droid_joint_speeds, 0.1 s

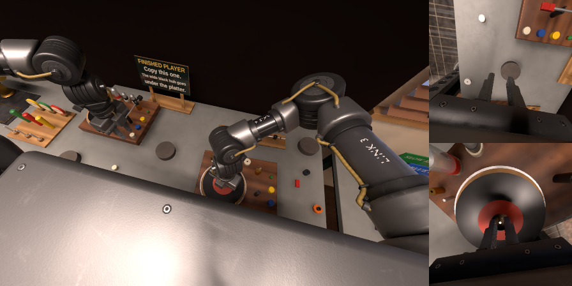R joints 80 -13 -118 111 -69 -18 52, 289 23 112, 0 0 -100, -33 -94 0, 16. L joints 108 72 -119 133 -78 -4 53, 346 430 252, 0 0 -100, 99 -11 0, 26. Torso joints 874. Base. Camera 114 17 752, 47 12 -87, 25 -97 0

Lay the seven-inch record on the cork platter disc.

[-0.06, 0.00, -0.04, -0.06, 0.03, -0.04, -0.06, 0.80, 0.00, 0.00, 0.00, 0.00, 0.00, 0.00, 0.00, 0.76, 0.000, 0.000, 0.000, 0.00]
